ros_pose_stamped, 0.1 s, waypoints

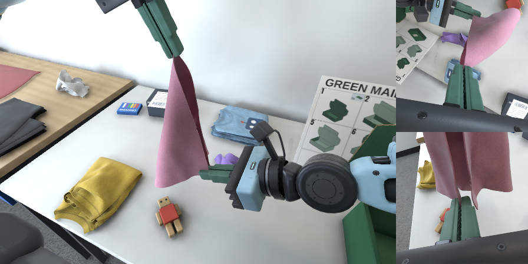R 443 113 944, 7 89 -45, 100 -8 0, 2. L 465 183 1180, 19 -36 -91, -5 93 -38, 1. Base. Head 23 41. Camera 206 33 1274, 69 29 -66, 39 -92 0
right_pose: {position: {x: 0.4427, y: 0.1128, z: 0.9444}, orientation: {x: -0.625, y: -0.579, z: -0.384, w: 0.356}}
right_gripper: {position: 0.0020}
left_pose: {position: {x: 0.4651, y: 0.1828, z: 1.1801}, orientation: {x: -0.042, y: 0.977, z: -0.188, w: 0.087}}
left_gripper: {position: 0.0008}
base: {forward: 0.0000, left: 0.0000, turn_left: 0.000}
head: {pan: 0.401, tilt: 0.719}

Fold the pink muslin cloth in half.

right_pose: {position: {x: 0.4453, y: 0.1117, z: 0.9444}, orientation: {x: -0.624, y: -0.579, z: -0.386, w: 0.356}}
right_gripper: {position: 0.0005}
left_pose: {position: {x: 0.4656, y: 0.1825, z: 1.1798}, orientation: {x: -0.046, y: 0.977, z: -0.189, w: 0.085}}
left_gripper: {position: 0.0000}
base: {forward: -0.0003, left: -0.0004, turn_left: -0.001}
head: {pan: 0.391, tilt: 0.722}
